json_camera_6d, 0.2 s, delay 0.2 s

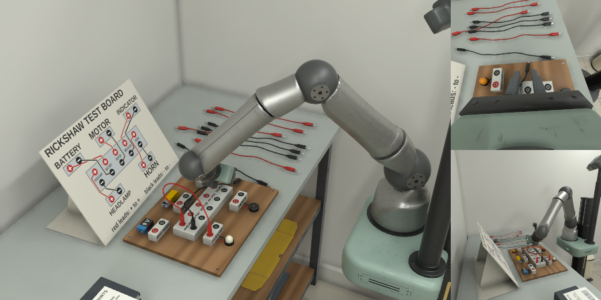R 4 67 1614, 36 13 92, 89 24 -38, 24. Camera 1048, -2 -83 -56
{"arm": {"position": [0.004, 0.067, 1.614], "rotation": [0.272, -0.962, 0.026, 0.891, 0.242, -0.384], "gripper": 0.024}}

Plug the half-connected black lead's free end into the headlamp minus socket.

{"arm": {"position": [0.009, 0.065, 1.626], "rotation": [0.314, -0.949, 0.036, 0.866, 0.270, -0.421], "gripper": 0.024}}
